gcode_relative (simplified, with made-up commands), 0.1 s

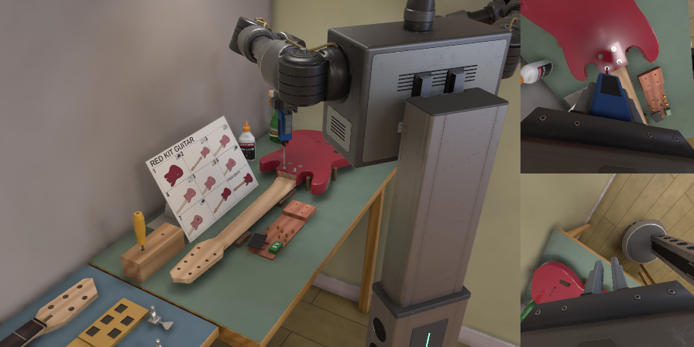R 389 -340 294, 0 0 -100, -100 1 0, 16. L 597 85 236, 0 0 -100, -100 1 0, 42. Base. Camera -876 678 951, 82 -28 -49, -33 -94 -1

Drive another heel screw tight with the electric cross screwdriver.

T1 G91 G1 X0.0 Y0.0 Z0.0 A0.0 B0.0 C0.0 S14.9
T2 G91 G1 X0.0 Y0.0 Z0.0 A0.0 B0.0 C0.0 S32.1
